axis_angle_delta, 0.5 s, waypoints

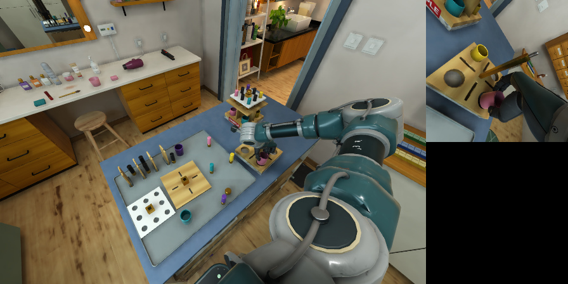R 350 -532 94, -27 -1 -96, 4 -100 0, 36, tips 15 22 124, 24 72 125, 6 74 125, -10 43 56, -22 42 51. Base. Head -39 48. Camera 156 -57 716, 50 -42 -76, -63 -78 1

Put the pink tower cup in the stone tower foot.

position: 0.0 -0.2 -0.3; rotation: 0.25 -0.03 -0.97 0.2; gripper: 2.1; thumb: 0.1 1.5 -0.3; index: -0.1 -0.6 -0.1; middle: 0.0 -0.8 -0.2; ring: 0.0 0.0 0.0; little: 0.0 0.0 0.0
base: 0.0 0.0 0.0
